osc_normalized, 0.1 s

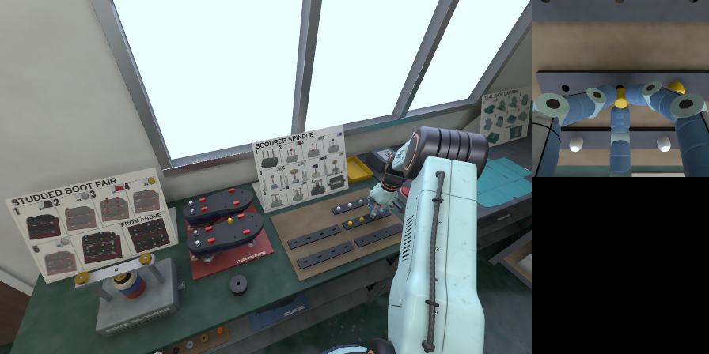R 424 -430 45, 0 0 -100, 51 86 0, 10, tips 0 -12 146, 12 7 146, -12 6 146. Base. Camera 48 181 767, 69 -26 -68, -35 -94 0

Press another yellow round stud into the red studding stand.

[0.019, 0.056, 0.067, -0.001, -0.001, -0.007, 1.00, 0.000, 0.000, 0.000, 0.000, 0.000, 0.000, 0.000, 0.000, 0.000, 0.000, 0.000, 0.000]
